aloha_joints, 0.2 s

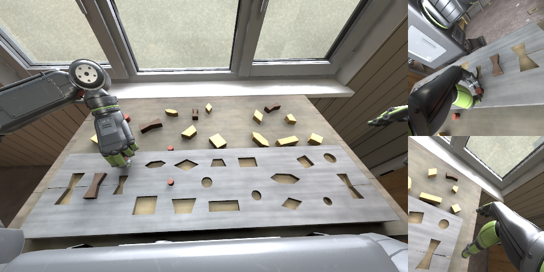R joints 115 113 -76 126 -90 91 -159, 278 -470 161, 1 0 -100, 99 -16 1, 96, tips 15 -12 123, 21 106 124, 4 106 125, -13 107 122, -28 104 102. L joints 91 57 -83 112 132 -104 -97, 304 221 71, -1 -1 -100, 94 34 -2, 11, tips 15 -34 124, 24 -62 125, 7 -58 124, -10 -43 56, -22 -41 51. Torso joints 243. Base. Head -2 51. Camera 95 -4 426, 63 -2 -78, -4 -100 0
[1.589, 0.991, -1.449, 1.956, 2.297, -1.818, -1.701, 0.12, 0.015, -0.034, 0.124, 0.024, -0.062, 0.125, 0.007, -0.058, 0.124, -0.010, -0.043, 0.056, -0.022, -0.041, 0.051, 2.003, 1.974, -1.318, 2.205, -1.565, 1.586, -2.768, 1.00, 0.015, -0.012, 0.123, 0.021, 0.106, 0.124, 0.004, 0.106, 0.125, -0.013, 0.107, 0.122, -0.028, 0.104, 0.102, 0.243, 0.000, 0.000, 0.000, -0.041, 0.893]

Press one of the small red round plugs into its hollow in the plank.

[1.588, 0.994, -1.449, 1.956, 2.295, -1.814, -1.696, 0.00, 0.017, -0.048, 0.120, 0.022, -0.051, 0.122, 0.006, -0.056, 0.123, -0.010, -0.043, 0.056, -0.021, -0.041, 0.051, 2.003, 1.974, -1.319, 2.205, -1.565, 1.586, -2.768, 1.00, 0.015, -0.012, 0.123, 0.021, 0.106, 0.124, 0.004, 0.106, 0.125, -0.013, 0.107, 0.122, -0.028, 0.104, 0.102, 0.243, 0.000, 0.000, 0.000, -0.041, 0.893]
